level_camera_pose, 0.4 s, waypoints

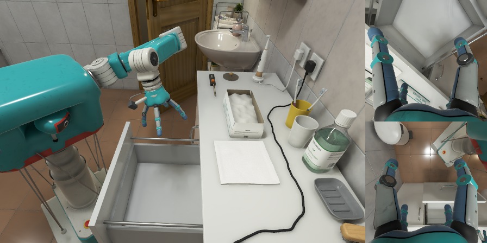R -481 374 282, 0 100 0, 73 0 68, 126, tips 0 -73 123, 72 0 123, 0 72 123, -72 0 123. L -56 469 563, 25 96 -15, -97 26 2, 126, tips 0 73 123, 92 0 112, 0 -73 123, -95 0 110. Camera 1402, 1 64 77, 100 -2 0
R380594320500600500573500568126t500500500i500500500m500500500r500500500 L486617391525596485403526502126t500500500i500500500m500500500r500500500

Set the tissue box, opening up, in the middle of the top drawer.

L518612408521595478403522502126i504500496r498500498
